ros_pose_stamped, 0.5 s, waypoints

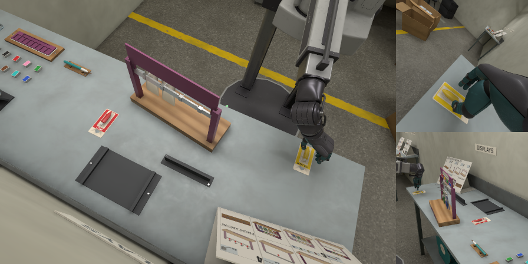R 526 228 53, 0 1 -100, -11 99 1, 38, tips 15 21 122, 21 74 124, 4 74 123, -12 74 119, -28 76 107. Base. Camera 1039 -5 820, -42 -19 -89, -49 87 5
pose: {position: {x: 0.5257, y: 0.2283, z: 0.0526}, orientation: {x: 0.057, y: -0.998, z: -0.004, w: 0.001}}
gripper: {position: 0.0379}
thumb: {thumb_x: 0.0155, thumb_y: 0.0213, thumb_z: 0.1223}
index: {index_x: 0.0207, index_y: 0.0743, index_z: 0.1236}
middle: {middle_x: 0.0043, middle_y: 0.0742, middle_z: 0.1231}
ring: {ring_x: -0.0124, ring_y: 0.0743, ring_z: 0.1194}
little: {little_x: -0.0280, little_y: 0.0764, little_z: 0.1074}
base: {forward: 0.0000, left: 0.0000, turn_left: 0.000}

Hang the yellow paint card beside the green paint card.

pose: {position: {x: 0.5257, y: 0.2289, z: 0.0185}, orientation: {x: 0.057, y: -0.998, z: -0.004, w: 0.005}}
gripper: {position: 0.0333}
thumb: {thumb_x: 0.0155, thumb_y: 0.0234, thumb_z: 0.1223}
index: {index_x: 0.0207, index_y: 0.0713, index_z: 0.1236}
middle: {middle_x: 0.0043, middle_y: 0.0712, middle_z: 0.1231}
ring: {ring_x: -0.0124, ring_y: 0.0723, ring_z: 0.1194}
little: {little_x: -0.0280, little_y: 0.0734, little_z: 0.1074}
